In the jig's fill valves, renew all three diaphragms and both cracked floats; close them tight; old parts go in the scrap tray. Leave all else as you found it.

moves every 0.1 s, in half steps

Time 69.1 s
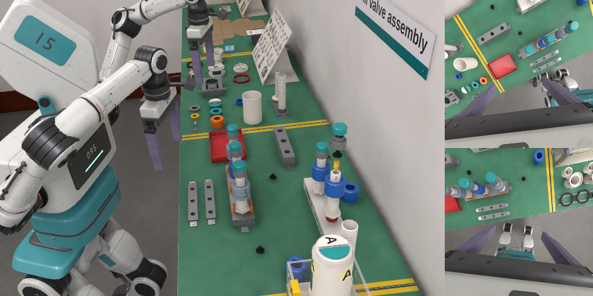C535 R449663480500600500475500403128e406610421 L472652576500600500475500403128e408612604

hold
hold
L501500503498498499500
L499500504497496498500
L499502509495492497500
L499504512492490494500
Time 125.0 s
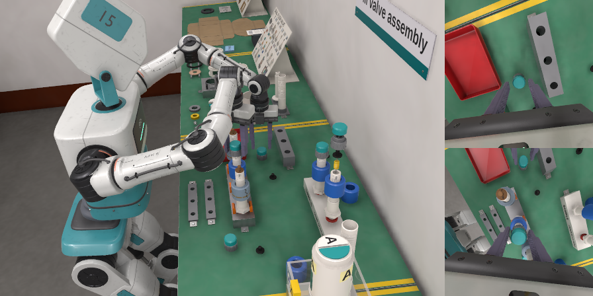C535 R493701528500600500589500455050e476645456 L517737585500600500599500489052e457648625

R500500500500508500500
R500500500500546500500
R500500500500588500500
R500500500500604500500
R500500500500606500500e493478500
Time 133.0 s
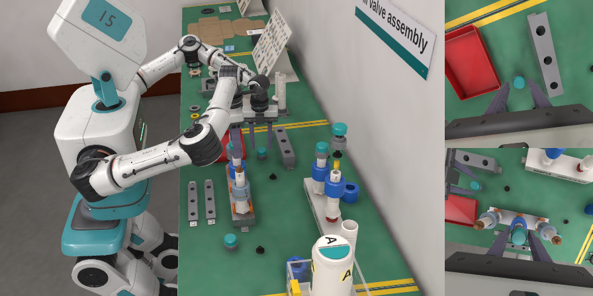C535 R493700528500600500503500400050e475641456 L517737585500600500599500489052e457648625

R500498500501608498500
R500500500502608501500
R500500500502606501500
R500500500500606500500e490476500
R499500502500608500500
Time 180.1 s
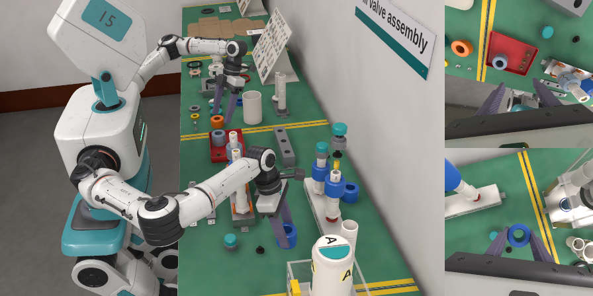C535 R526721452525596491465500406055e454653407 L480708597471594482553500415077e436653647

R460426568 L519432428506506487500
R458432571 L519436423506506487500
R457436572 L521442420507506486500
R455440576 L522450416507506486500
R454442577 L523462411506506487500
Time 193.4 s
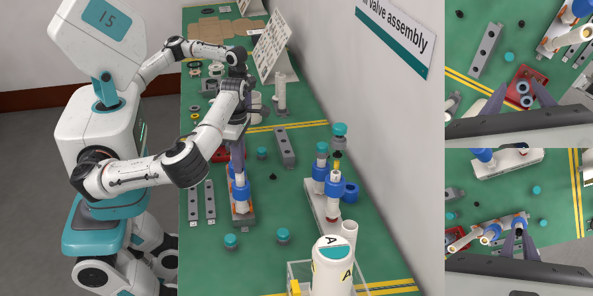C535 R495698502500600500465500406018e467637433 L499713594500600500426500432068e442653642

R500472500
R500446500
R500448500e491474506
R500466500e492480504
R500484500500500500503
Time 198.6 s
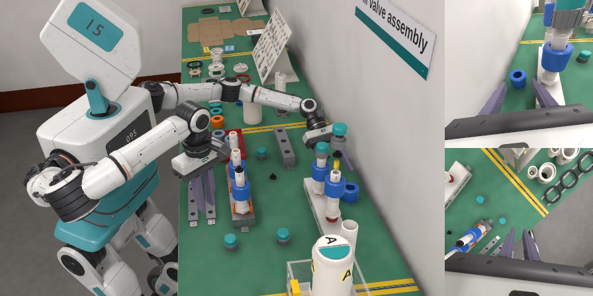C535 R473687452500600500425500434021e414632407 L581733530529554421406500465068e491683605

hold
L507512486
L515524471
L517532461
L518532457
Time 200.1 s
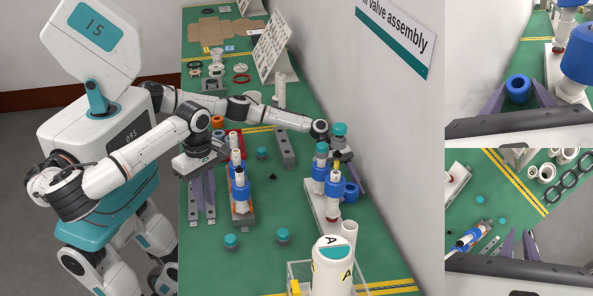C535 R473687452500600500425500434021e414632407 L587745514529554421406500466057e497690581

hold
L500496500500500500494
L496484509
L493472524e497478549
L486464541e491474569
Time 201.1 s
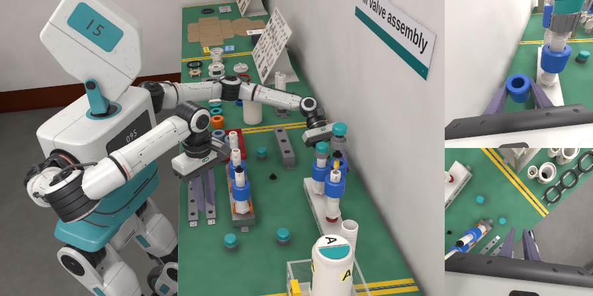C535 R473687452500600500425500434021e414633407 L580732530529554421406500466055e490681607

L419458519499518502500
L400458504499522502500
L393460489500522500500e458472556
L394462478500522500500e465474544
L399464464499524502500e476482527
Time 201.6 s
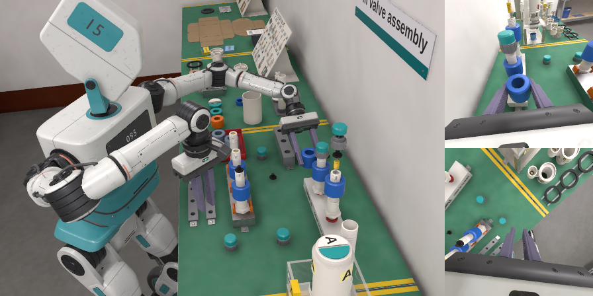C535 R473687452500600500425500434021e414632407 L553719532513555417401501485055e478674624

L402466452499524502500
L411466438499524502500
L421466428500522500500
L429472417500522500500
L438476411499522502500e536500462
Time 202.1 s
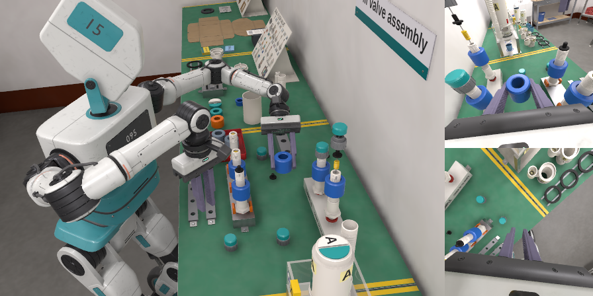C535 R473687452500600500425500434021e414632407 L529710514495555416400501506055e479673624

L447480405499522502500e548498445
L455486403500522500500
L465502417500518500500
L477512438500514500500
L488510468
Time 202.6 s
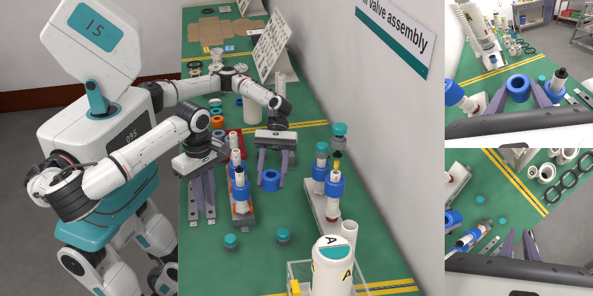C535 R473687452500600500425500434021e414633407 L517709491479555419403500525055e490675608

L497502491
hold
hold
hold
hold
B500500504
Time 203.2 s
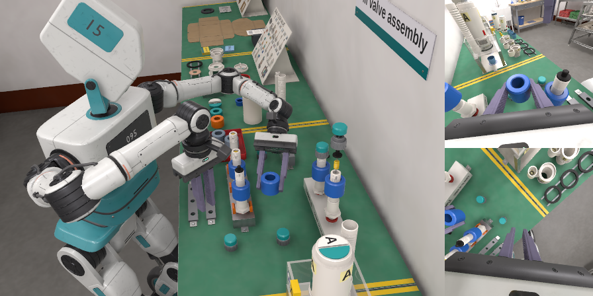C535 R473687452500600500425500434021e414633407 L517709489479555419403500525055e491675607

B500500514
B500500528
R501500503 L501500503 B500500542
B500500553
R501500503 L501500503 B500500562
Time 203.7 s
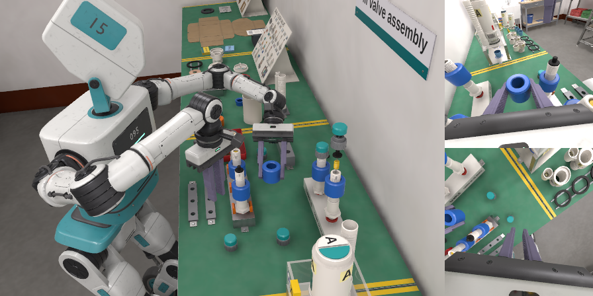C535 R481687463500600500434500425021e428633411 L520709506489555417401500513055e479675620

R502500501 B500500568
B500500571
B500500569
B500500565
B500500558
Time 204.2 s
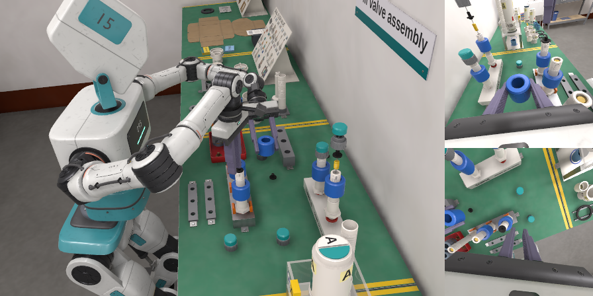C535 R493687491500600500456500410021e456633427 L519709542511555417401500487055e450675641

B500500548
B500500536
L499500497 B500500522
R499500497
L501500496
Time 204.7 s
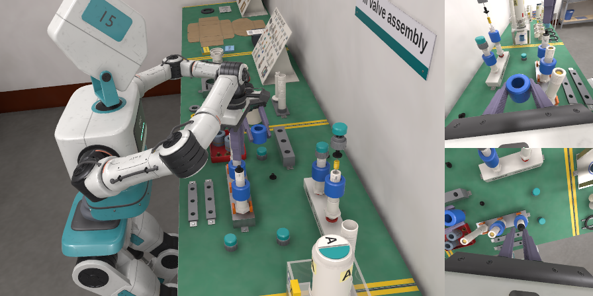C535 R496687504500600500467500406021e467633435 L515709558521555419403500475055e435675648

hold
hold
hold
R512500489500496500500 L494476498500504500500
R527504475500492500511 L486448495500508500500
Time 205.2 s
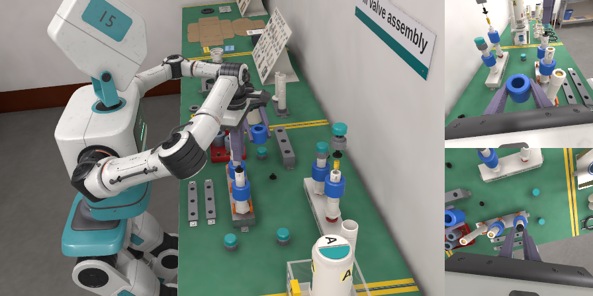C535 R497687502500600500468500405021e466633435 L515707557520555419403500476055e436674648

R539528461500488500500 L472432491500512500500
R547554453500484500525 L458428488500514500500
R550570452500482500500 L445434484500514500500
R549572454500482500518 L436442480500514500500e486478510
R548574455500482500500 L432464479499512502500e479484512
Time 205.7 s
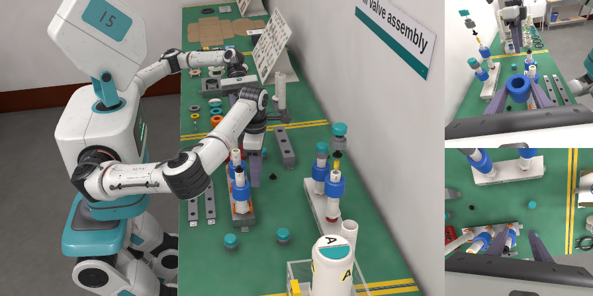C535 R509701490499600500482500402056e468643428 L503689553510555417401501488055e434669649

R547578457498484499500 L435488482499512502500e480494511
R545580460499484497500 L455514488497510501500
R541580462501482498500 L476532493499508502500
R538584463500482500500 L492524497500506500500
R534584468498484499500 L498510499
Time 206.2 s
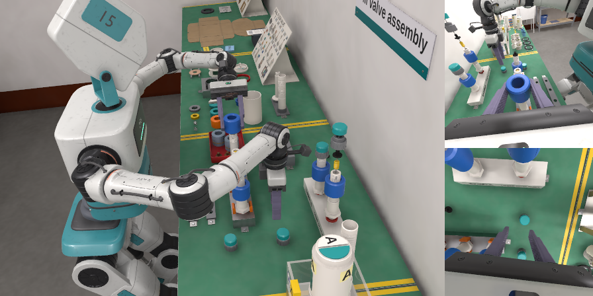C535 R521724479499600500499500400056e469655425 L492692550503554416400500496055e431670651

R525574478499486497500e506528502
R514558487501488498500
R506532495
hold
hold
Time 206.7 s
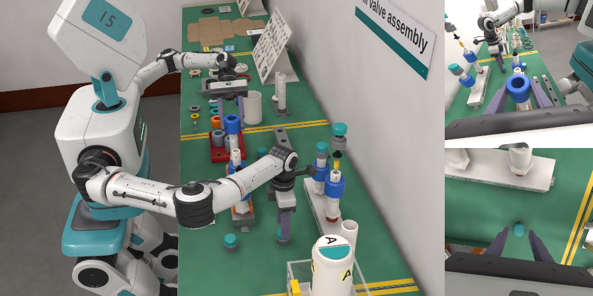C535 R525737475500600500507500400056e470660425 L492692550503555416400500496055e431670651

hold
R500500500
hold
L500506500
L500518500
L500534500
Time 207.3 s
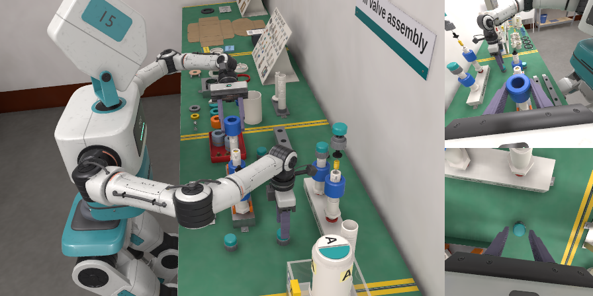C535 R525737475500600500507500400056e470660425 L492694550503555416400500496055e431670651

L500544500
L499554502
L500566500e494518501
L500572500e494518501
L502570501e494520501
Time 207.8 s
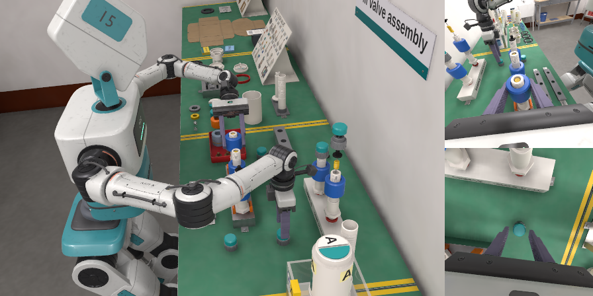C535 R525737475500600500507500400056e470660425 L492710550503554416400500496055e429675651

L502558501e498516499
L500540500
L498522499500500500513
L500510500
hold
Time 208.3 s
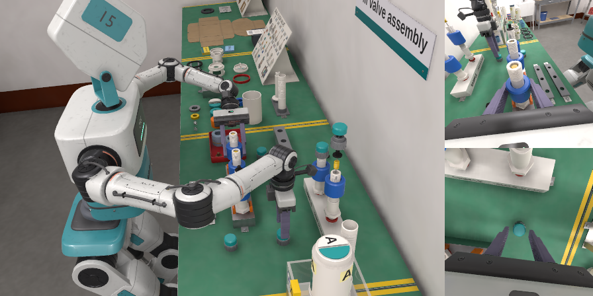C535 R525737475500600500507500400056e470660425 L492720550503554416400500496055e429679651

hold
hold
hold
L500482500
L500454500
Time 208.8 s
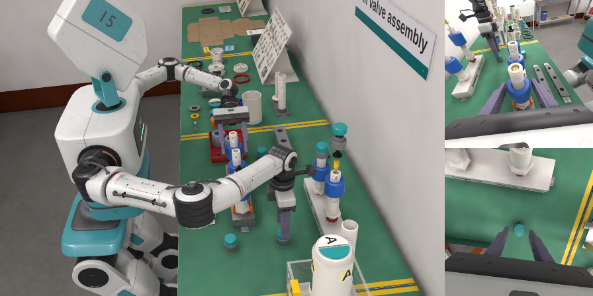C535 R525737475500600500507500400056e470660425 L492717550503554416400500496068e429678651

L500428500504500501500
L499414502510500500500
L504410501516500501492
L513406502523500502500e541442482
L529424501526500501482e556436466
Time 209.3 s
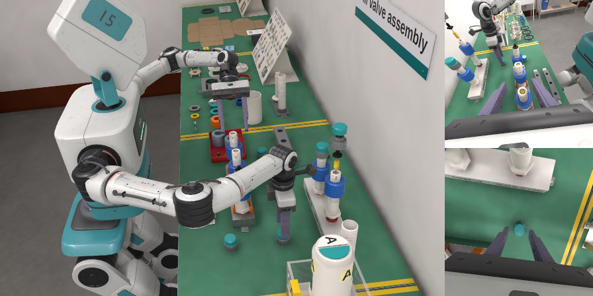C535 R525737475500600500507500400056e470660425 L494692551503566425400501496058e434667649

L548458497525500503500
L564508496525500503488
L568554496526500501500
L563584497527500499496
L557598498530500499500
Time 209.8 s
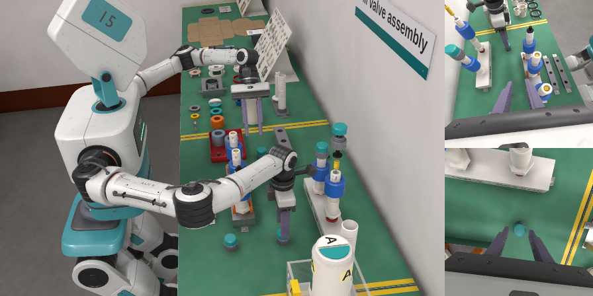C535 R525737475500600500507500400056e470660425 L511703550502583444400499496034e451661635

L552602499530500499500e543502449
L548602501529500501500
L544602504529498501500
L537606503530498499500
L529598503527500499500
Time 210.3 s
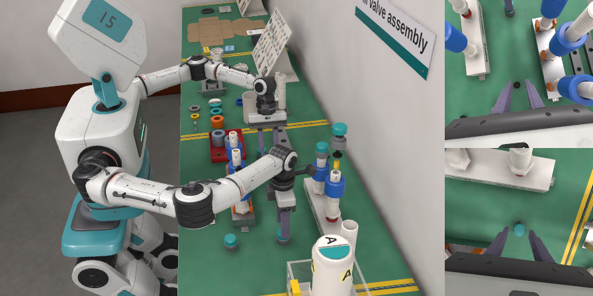C535 R525737475500600500507500400056e470661425 L523731550501595470400500496034e463665619

L519582504523500499500e526516452
L510556502516500499500e514508469
L504524501
hold
hold
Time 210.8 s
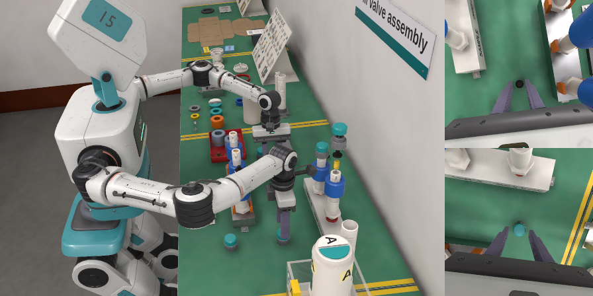C535 R525737475500600500507500400056e470660425 L525741551501598479400500496034e466667612

hold
L500500500
L500502500
L499514502502500501500
L499524502
L499524502
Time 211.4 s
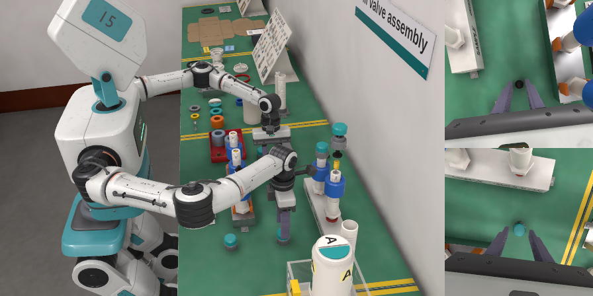C535 R525737475500600500507500400056e470660425 L525744551501598479400500496034e467669611

L500520500
L502512501
hold
hold
L500500500500500500472
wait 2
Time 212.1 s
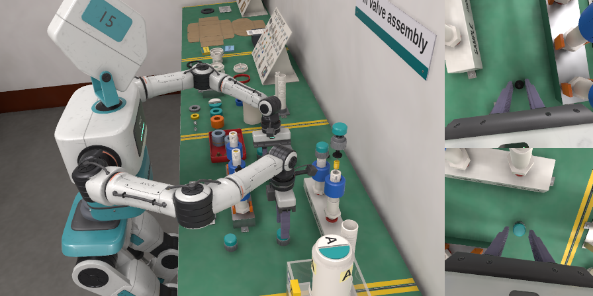C535 R525737475500600500507500400056e470660425 L525747551501598479400500496034e467670611

hold
hold
hold
L500496500
L500480500
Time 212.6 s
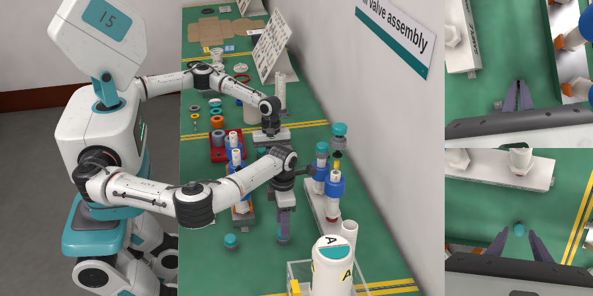C535 R525737475500600500507500400056e470660425 L525746551501598479400500496007e467670611

L498460499500500500497
L495438497
L492420494e495458507
L484410489e493450507
L475408483e492450504
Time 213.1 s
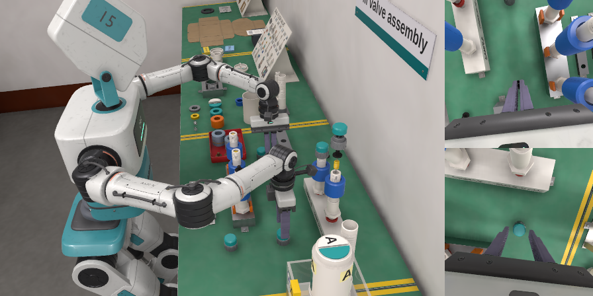C535 R525737475500600500507500400056e470660425 L524731550501598479400500496006e466661613

L470410477
L463414472
L457420468
L452424464
L446428458e493458493
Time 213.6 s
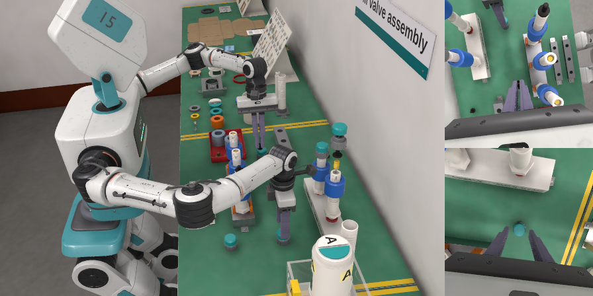C535 R525737475500600500507500400056e470661425 L512705542501598480400500496006e464649612

L441436455e492458490
L437446454e494464488
L435458453e495472487
L447484461e498484489
L465508473
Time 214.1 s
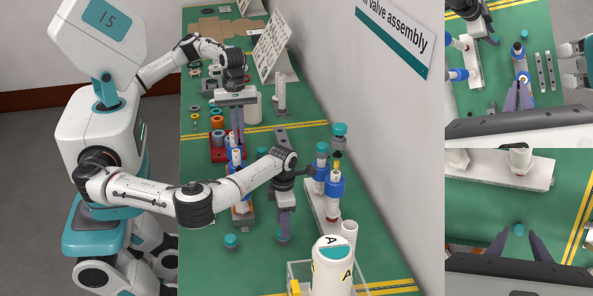C535 R525737475500600500507500400056e470660425 L496692529501598480400500496006e462640609

L483510486
hold
hold
hold
L500510500
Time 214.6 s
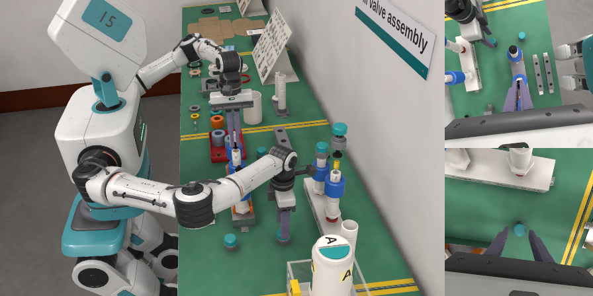C535 R525737475500600500507500400056e470660425 L493693527501598479400500496006e463641609

L500518500
L500520500
L502520501
L502520501
L499522502
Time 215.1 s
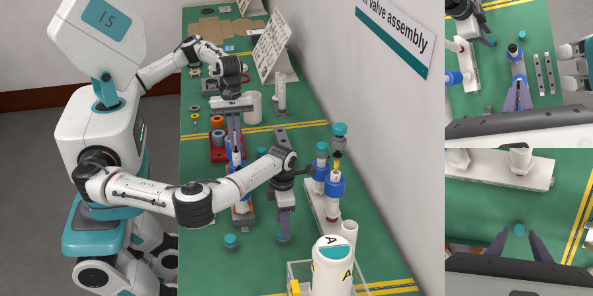C535 R525737475500600500507500400056e470660425 L493697527501598479400500496006e463643609

hold
hold
L502514501
L500504500
L499496502
L499488502500500500500
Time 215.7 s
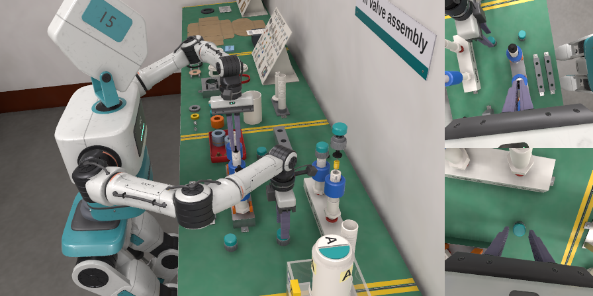C535 R525737475500600500507500400056e470661425 L493697528500598479400500496006e463643609

L500486500
hold
hold
hold
L500508500
L500516500500500500514
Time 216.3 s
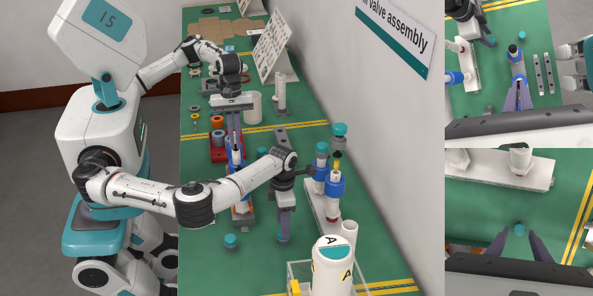C535 R525737475500600500507500400056e470660425 L493696527501598479400500496006e463642609

L500512500
hold
hold
hold
hold
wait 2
